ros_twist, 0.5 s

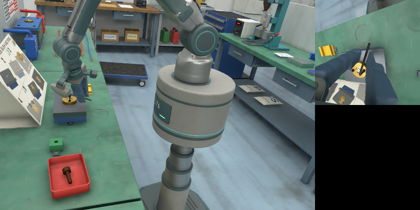R 468 -142 103, -24 -26 -94, 57 75 -35, 18. Camera 677 834 620, -45 -76 -47, -88 45 12

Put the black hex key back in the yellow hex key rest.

twist: {linear: {x: 0.009, y: -0.023, z: -0.009}, angular: {x: -0.92, y: 0.71, z: -0.18}}
gripper: {position: 0.018}
